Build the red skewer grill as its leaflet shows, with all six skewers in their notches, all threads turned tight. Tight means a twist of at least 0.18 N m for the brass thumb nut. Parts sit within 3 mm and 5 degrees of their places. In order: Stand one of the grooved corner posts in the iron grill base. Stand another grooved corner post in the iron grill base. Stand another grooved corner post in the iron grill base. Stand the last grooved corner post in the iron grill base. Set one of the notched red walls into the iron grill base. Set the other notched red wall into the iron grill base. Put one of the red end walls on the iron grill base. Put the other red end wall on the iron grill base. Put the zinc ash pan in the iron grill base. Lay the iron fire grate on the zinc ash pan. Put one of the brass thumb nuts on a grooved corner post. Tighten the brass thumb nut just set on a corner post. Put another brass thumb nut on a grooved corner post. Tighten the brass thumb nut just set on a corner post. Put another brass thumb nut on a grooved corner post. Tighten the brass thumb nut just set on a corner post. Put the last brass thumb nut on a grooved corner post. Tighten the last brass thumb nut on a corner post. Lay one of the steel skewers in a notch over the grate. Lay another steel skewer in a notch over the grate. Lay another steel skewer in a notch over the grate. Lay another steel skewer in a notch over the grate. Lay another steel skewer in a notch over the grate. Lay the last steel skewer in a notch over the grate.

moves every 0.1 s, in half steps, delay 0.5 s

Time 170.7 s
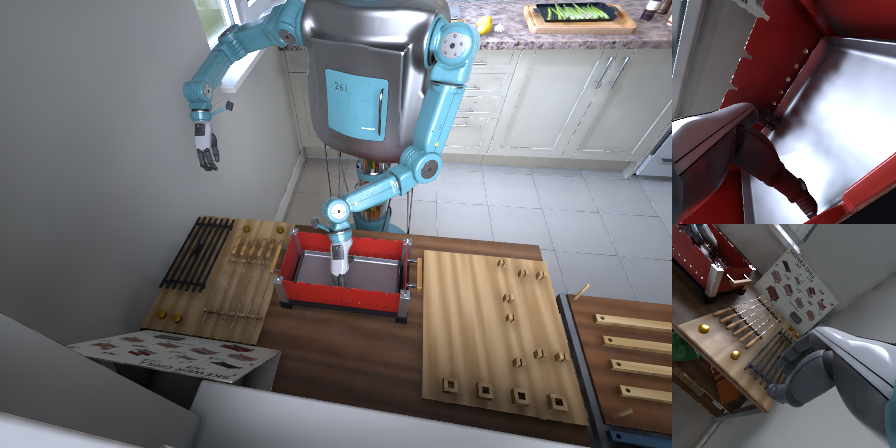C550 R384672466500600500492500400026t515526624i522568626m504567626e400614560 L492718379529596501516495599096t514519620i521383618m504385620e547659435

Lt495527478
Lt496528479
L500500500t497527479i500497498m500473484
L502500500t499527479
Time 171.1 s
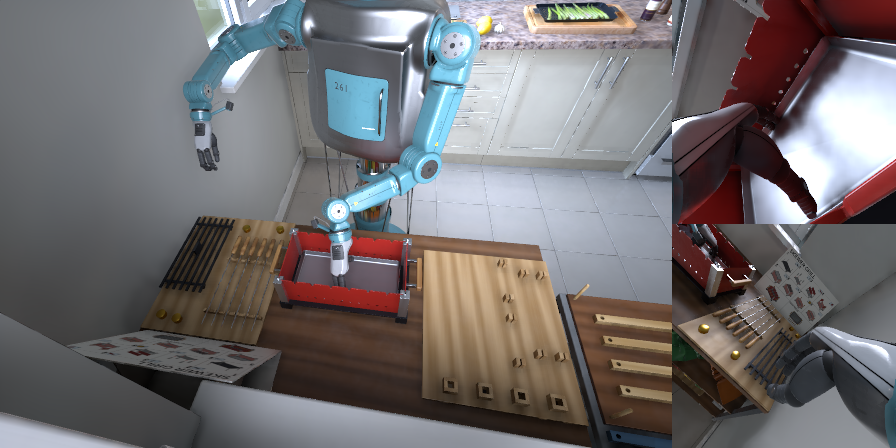C550 R384672466500600500492500400026t515526624i522568626m504567626e400614560 L492718379529596501515494599096t514518619i521383617m504384620e547659435

Lt500528479
Lt499527481i500497499
L500500500t499527480
Lt495527479m500472485
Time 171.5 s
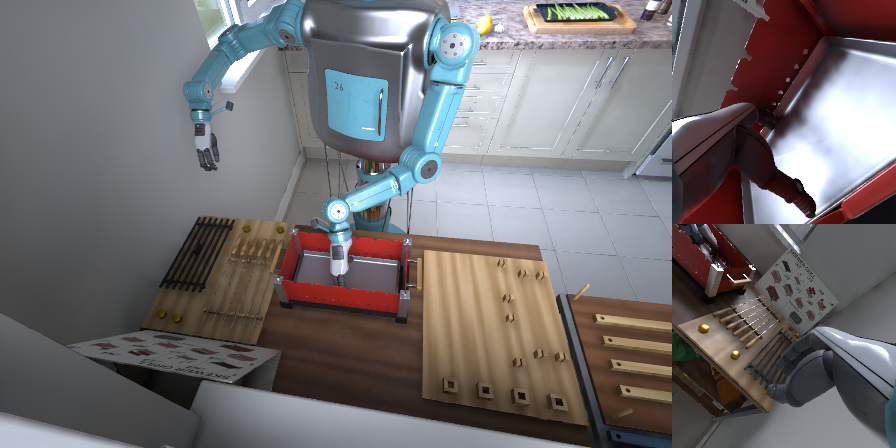C550 R384672466500600500492500400026t515526624i522568626m504567626e400614560 L491718379528596501515494599096t513518619i521382617m504383619e547659435

L500502500t497528479i500498499
Lt495527479m501472485
Lt498527479
Lt499527480
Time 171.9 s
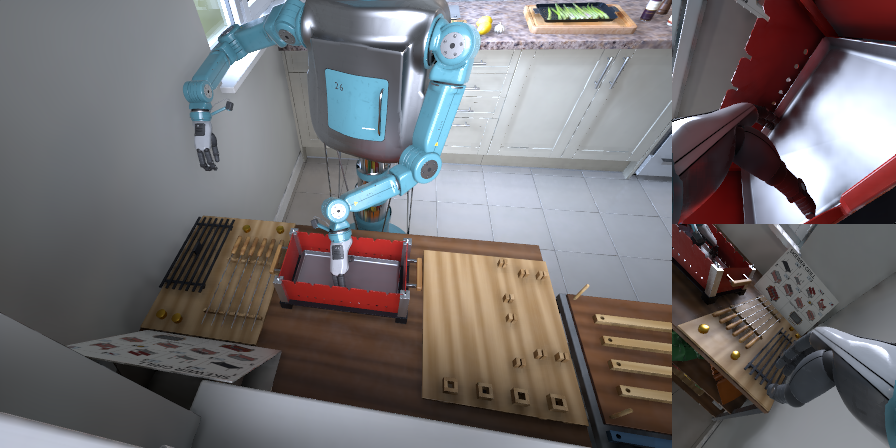C550 R384672466500600500492500400026t515526624i522568626m504567626e400614560 L491717379528596501515494599096t512518620i521383617m504384619e547659435

Li500499499
Lt499527479
Lt500527479
Lt499526479m501472486
